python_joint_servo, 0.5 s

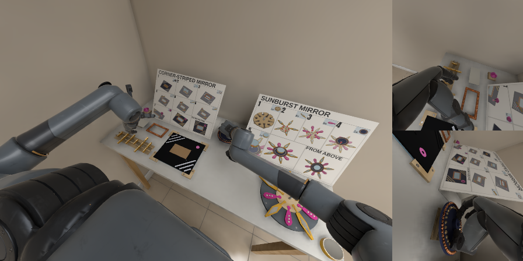R joints 58 17 -81 75 10 -36 23, 632 156 42, 59 -9 -81, 30 95 12, 11, tips 17 27 107, 25 64 109, 6 45 63, -14 43 57. L joints -41 63 40 127 -135 88 -28, 375 510 164, 70 7 -71, 53 -72 45, 96, tips 17 13 122, 29 -106 123, 6 -107 125, -18 -107 121. Torso joints 639. Base. Camera 117 43 612, 57 36 -74, 54 -84 0
right.servo_j([1.018, 0.289, -1.412, 1.307, 0.171, -0.626, 0.399])
right.gripper.move(0.011)
right.move_thumb(0.017, 0.027, 0.107)
right.move_index(0.025, 0.064, 0.109)
right.move_middle(0.006, 0.045, 0.063)
right.move_ring(-0.014, 0.043, 0.057)
left.servo_j([-0.721, 1.101, 0.704, 2.224, -2.357, 1.533, -0.481])
left.gripper.move(0.096)
left.move_thumb(0.017, 0.013, 0.122)
left.move_index(0.029, -0.106, 0.123)
left.move_middle(0.006, -0.107, 0.125)
left.move_ring(-0.018, -0.107, 0.121)
torso.move(0.639)
base.move(0.000, 0.000, 0.000)

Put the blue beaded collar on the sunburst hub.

right.servo_j([0.941, 0.517, -1.398, 1.761, 0.083, -0.867, 0.479])
right.gripper.move(0.008)
right.move_thumb(0.018, 0.029, 0.106)
right.move_index(0.025, 0.059, 0.107)
right.move_middle(0.006, 0.045, 0.065)
right.move_ring(-0.013, 0.042, 0.057)
left.servo_j([-0.720, 1.102, 0.706, 2.225, -2.356, 1.536, -0.481])
left.move_index(0.029, -0.106, 0.124)
torso.move(0.638)
